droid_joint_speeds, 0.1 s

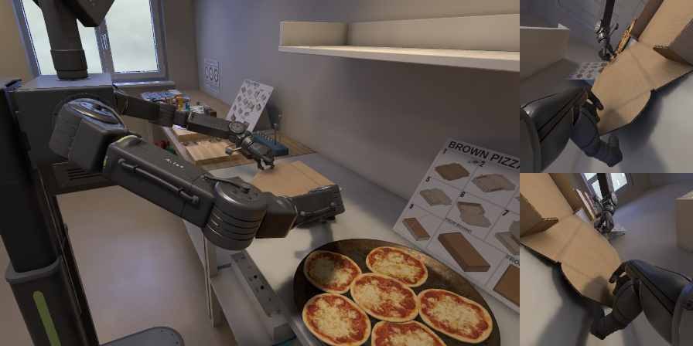R joints 62 46 -78 71 135 -34 -95, 625 -178 904, 40 26 -88, 20 91 37, 31, tips 13 9 91, 13 70 91, 5 36 62, -8 34 56, -18 33 50. L joints 61 44 -77 70 133 -36 -95, 627 170 904, 40 -27 -88, -18 91 -36, 32, tips 13 -9 91, 13 -70 92, 5 -36 62, -8 -34 55, -18 -33 50. Torso joints 758. Base. Camera 133 -840 1380, 38 83 -40, 91 -41 0

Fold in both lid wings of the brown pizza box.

[-0.04, -0.10, -0.01, 0.07, -0.07, 0.16, 0.00, 0.61, 0.000, 0.000, 0.000, 0.000, 0.000, 0.000, 0.000, 0.000, 0.000, 0.000, 0.000, 0.000, 0.000, 0.000, 0.000, -0.03, -0.08, -0.04, 0.10, -0.06, 0.19, 0.10, 0.60, 0.000, 0.000, 0.000, 0.000, 0.000, 0.000, 0.000, 0.000, 0.000, 0.000, 0.000, 0.000, 0.000, 0.000, 0.000, 0.001, 0.000, 0.000, 0.00]
